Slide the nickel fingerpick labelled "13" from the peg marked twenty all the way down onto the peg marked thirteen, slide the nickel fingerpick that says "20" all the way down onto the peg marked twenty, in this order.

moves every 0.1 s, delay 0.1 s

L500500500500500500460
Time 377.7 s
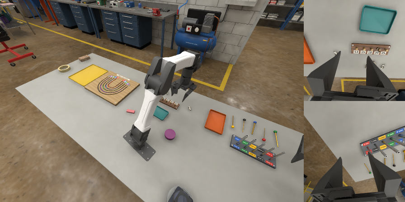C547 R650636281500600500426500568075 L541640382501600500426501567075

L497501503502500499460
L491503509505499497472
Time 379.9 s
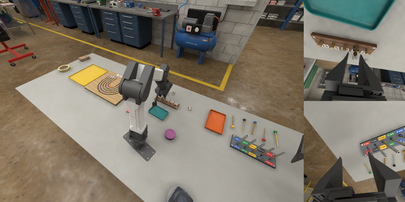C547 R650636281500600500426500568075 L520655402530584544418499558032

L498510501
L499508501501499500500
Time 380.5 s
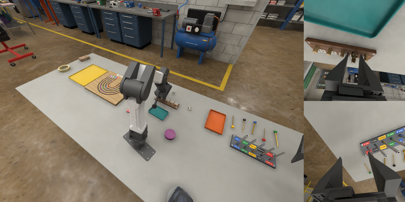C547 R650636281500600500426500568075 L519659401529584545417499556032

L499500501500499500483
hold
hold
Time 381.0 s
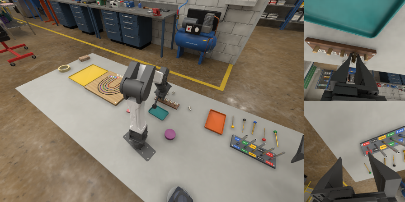C547 R650636281500600500426500568075 L519659401529584545417499556017

L499500501500499500497
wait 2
L499492500
L500483499
L502475498
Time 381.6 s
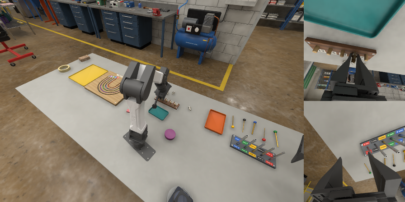C547 R650636281500600500426500568075 L519659401529584545417499556017

L505474496500500500500
L512482490
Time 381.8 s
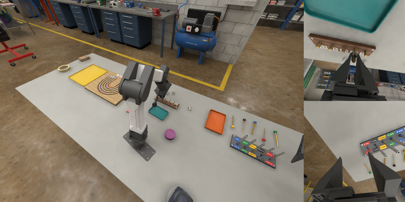C547 R650636281500600500426500568075 L519654401529584545417499556017

L521491483499500500500
L531496477
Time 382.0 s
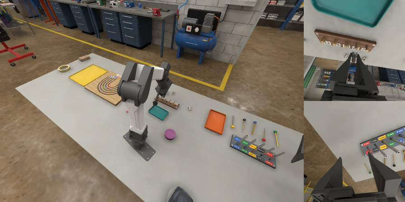C547 R650636281500600500426500568075 L521650400530584545417499556017

L537498476500499499500
L536502477
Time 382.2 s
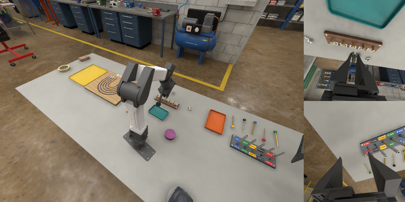C547 R650636281500600500426500568075 L527650396530585544417500556017

L531506479
L522509486500500500500
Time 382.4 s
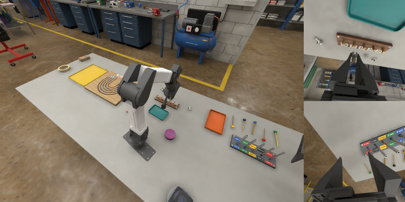C547 R650636281500600500426500568075 L534650391530584545417500556017

L513511492
L507508497
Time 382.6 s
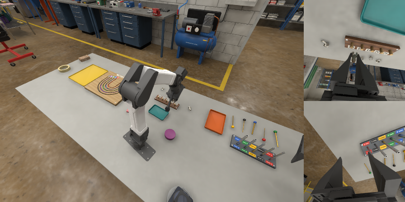C547 R650636281500600500426500568075 L539651388530584544417500556017

hold
hold
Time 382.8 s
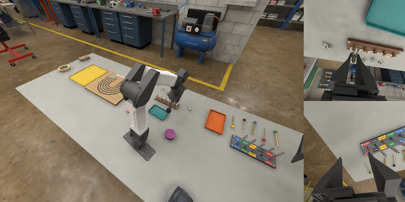C547 R650636281500600500426500568075 L540653387531584544417500556017

hold
L501503501
L501506501500499500500
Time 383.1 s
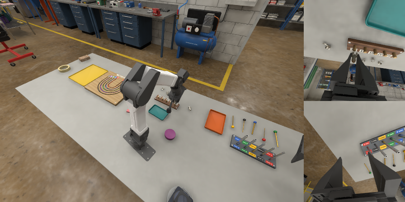C547 R650636281500600500426500568075 L540653387531584544417501556017

L501508501
L501509501
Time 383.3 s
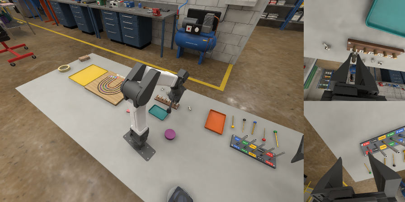C547 R650636281500600500426500568075 L540654387531584544417501556017

L500510501
L500512502
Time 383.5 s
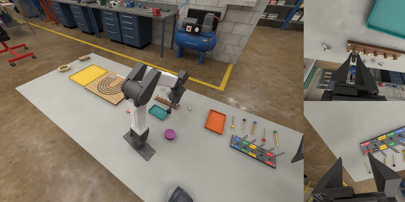C547 R650636281500600500426500568075 L541656387530585544417501556017

L500512502
L501510502
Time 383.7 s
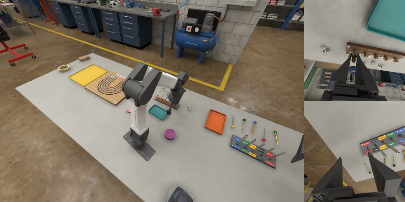C547 R650636281500600500426500568075 L541658387530585544417501556017

L501506501
hold
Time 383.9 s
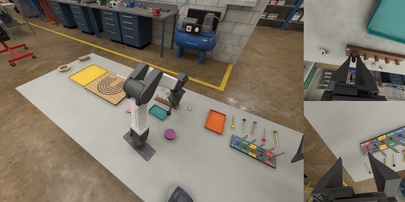C547 R650636281500600500426500568075 L541659387530585544417501556017

L499503500
hold
L500500500500500500500
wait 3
L500501500500500500508
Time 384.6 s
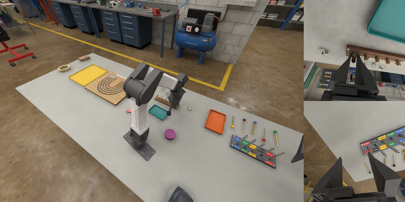C547 R650636281500600500426500568075 L541659388531584544417501556017

hold
hold
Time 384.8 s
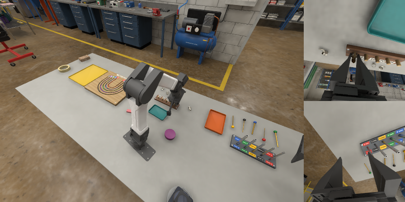C547 R650636281500600500426500568075 L541659388531584544417501556025

hold
L499490500
L500479500501499500500
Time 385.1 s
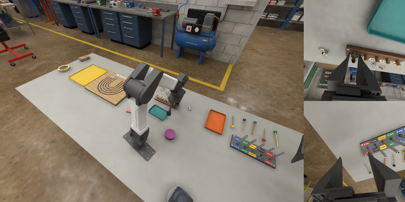C547 R650636281500600500426500568075 L541660388531584544417501556025

L505470498502495499500
L511471497503490499509
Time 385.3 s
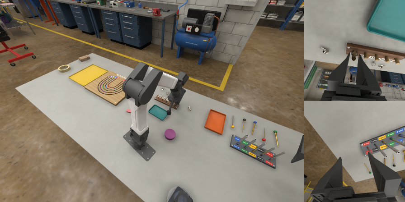C547 R650636281500600500426500568075 L541656388531584545417501556025

L519481496504485498500
L523492496504481498500
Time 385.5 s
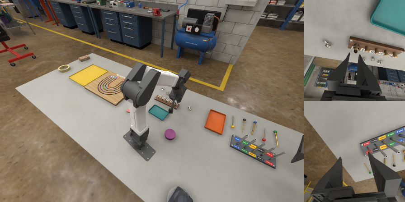C547 R650636281500600500426500568075 L543651387529583548414501551033

L524500494505479498500
L524502493505479499500
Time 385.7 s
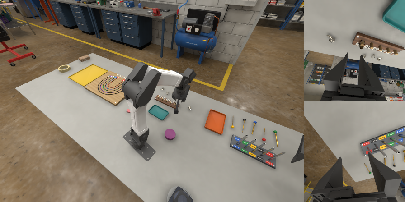C547 R650636281500600500426500568075 L547649387525581553409501541034

L523502493505479499500
L524502494505478499500
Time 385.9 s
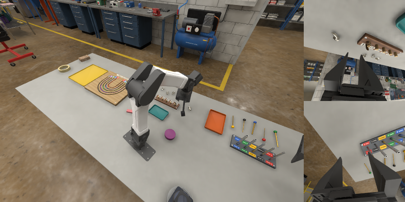C547 R650636281500600500426500568075 L552649385518579559404501529034

L524503493505478499500
L523503494505479499500
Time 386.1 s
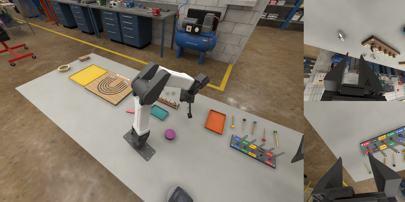C547 R650636281500600500426500568075 L556649384510577563401501515034

L520506494505481499500
L517510495505484500500
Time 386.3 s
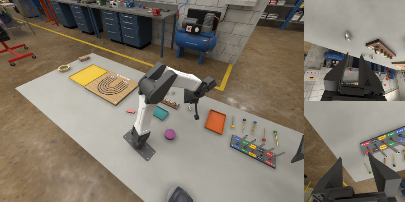C547 R650636281500600500426500568075 L561650383502575566400502501034

L512514497504489500500
L508514500503493499500
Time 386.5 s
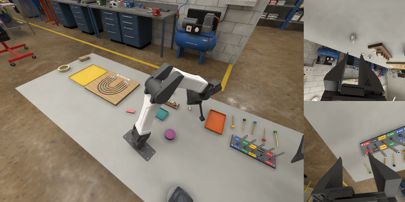C547 R650636281500600500426500568075 L565652382495573568400503490034

L503510500
L502505501
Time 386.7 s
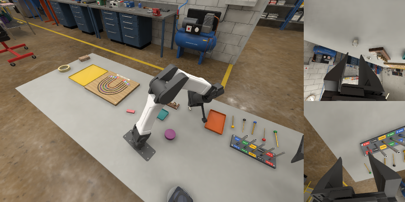C547 R650636281500600500426500568075 L566654381492572569401503486034

hold
hold
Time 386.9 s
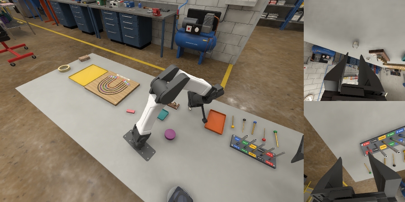C547 R650636281500600500426500568075 L567655381492572569401504485034

L500507500500499500500
L501514500499498500500
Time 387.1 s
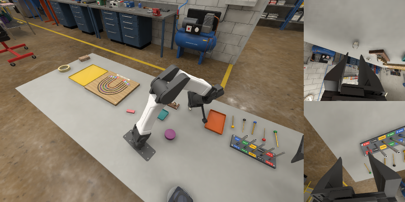C547 R650636281500600500426500568075 L567656381492572569401504485034

L501518499
L501517499
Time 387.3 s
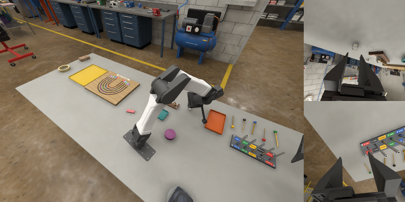C547 R650636281500600500426500568075 L567658381491572569401503484034

L501514500
L502510500
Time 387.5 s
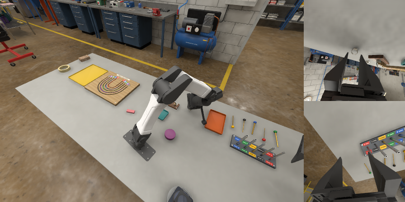C547 R650636281500600500426500568075 L567661381491572569401503483034

L501506500
hold
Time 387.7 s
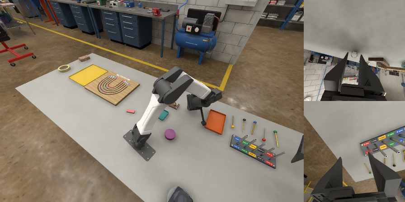C547 R650636281500600500426500568075 L567663381491572569401503483034

hold
hold
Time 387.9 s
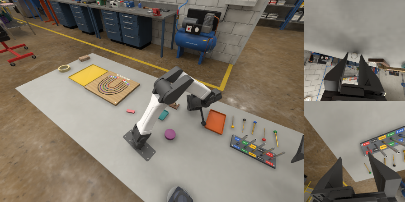C547 R650636281500600500426500568075 L567663381491572569401503483034

L501502500499500500481
hold
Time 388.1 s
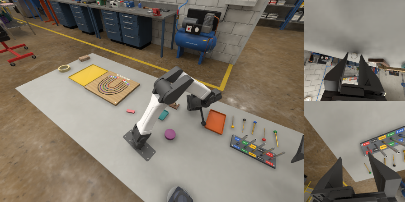C547 R650636281500600500426500568075 L567663381491572569401503483034

hold
L500501499500500500500
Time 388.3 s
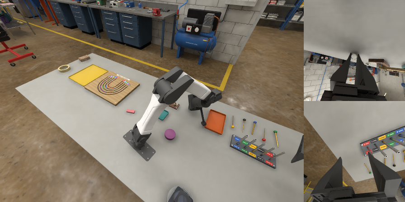C547 R650636281500600500426500568075 L567664382491572568401503483017

hold
L500501499500500500497
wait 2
L499491500499499499500
L498481501498499498500
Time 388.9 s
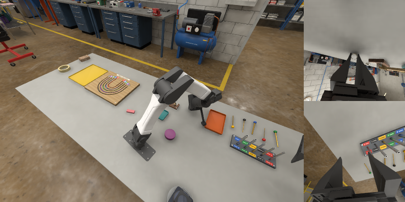C547 R650636281500600500426500568075 L567663381491572569401504483017

L495473502495498496500
L489473504491496494500
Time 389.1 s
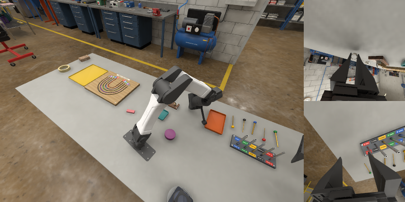C547 R650637281500600500426500568075 L567659382491573567402505482017

L482480505486494493500
L478487506484493491500
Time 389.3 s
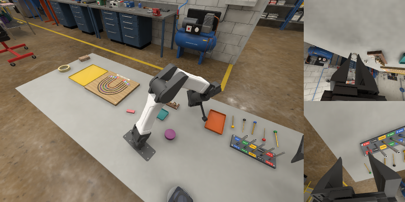C547 R650636281500600500426500568075 L564655383492578563402507479017

L477492506483493490500
L477493506483493489500
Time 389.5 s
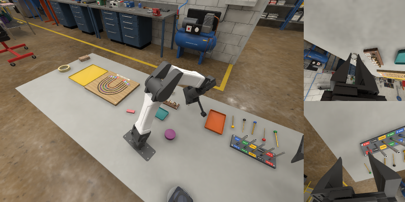C547 R650636281500600500426500568075 L560653384494584554404510474017

L478493508484493489500
L479492509484493489500
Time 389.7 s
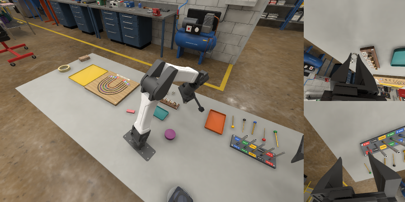C547 R650637281500600500426500568075 L556651386498590544406514468017

L479494509484492489500
L478495509483492489500
